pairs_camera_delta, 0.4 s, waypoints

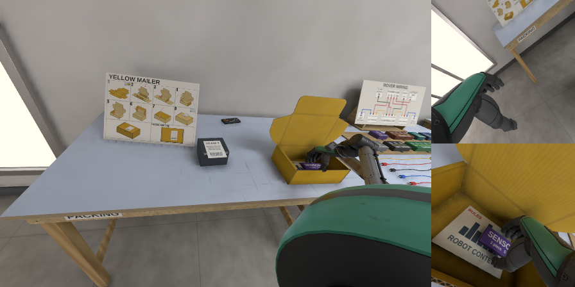R 455 103 740, -12 82 56, -14 -57 81, 57, tips 15 12 124, 21 86 125, 4 81 125, -13 82 122, -27 84 110. L -535 364 -39, -14 76 63, 15 65 -75, 83, tips 14 2 124, 21 -96 125, 4 -96 125, -12 -96 121, -28 -97 106. Base. Head -40 26. Camera 1250, 13 -82 -56

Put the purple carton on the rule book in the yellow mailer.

R: position x=+1 y=-8 z=-6 grip=-2 thumb thumb_x=+0 thumb_y=-1 thumb_z=+0 index index_x=+0 index_y=-4 index_z=+0 middle middle_x=+0 middle_y=+0 middle_z=+0 ring ring_x=+0 ring_y=+0 ring_z=+0 little little_x=+0 little_y=+0 little_z=+0 | L: position x=+0 y=+0 z=+0 rotation rx=-0.1 ry=+0.0 rz=+0.3 thumb thumb_x=+0 thumb_y=+0 thumb_z=+0 index index_x=+0 index_y=+0 index_z=+0 middle middle_x=+0 middle_y=+0 middle_z=+0 ring ring_x=+0 ring_y=+0 ring_z=+0 little little_x=+0 little_y=+0 little_z=+0 | base forward=+0 left=+0 turn_left=+0.0
